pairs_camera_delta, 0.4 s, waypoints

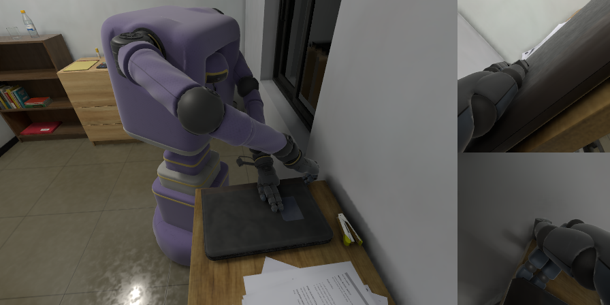R 258 94 766, 8 76 64, 100 -8 -4, 0, tips 44 84 67, 26 41 107, 7 41 107. L 130 164 752, 11 97 21, -19 -19 96, 24, tips 46 -90 63, 26 -129 84, 7 -129 84. Camera 569, -3 -79 -61

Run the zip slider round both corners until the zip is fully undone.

R: position x=-2 y=-3 z=+5 rotation rx=+0.2 ry=+0.0 rz=+0.2 thumb thumb_x=+0 thumb_y=+0 thumb_z=+0 index index_x=+0 index_y=-4 index_z=-2 middle middle_x=+0 middle_y=-4 middle_z=-2 | L: position x=+3 y=+10 z=+15 rotation rx=+2.9 ry=-0.2 rz=-0.5 grip=-15 thumb thumb_x=-1 thumb_y=+1 thumb_z=+1 index index_x=+0 index_y=+9 index_z=+9 middle middle_x=+0 middle_y=+9 middle_z=+10
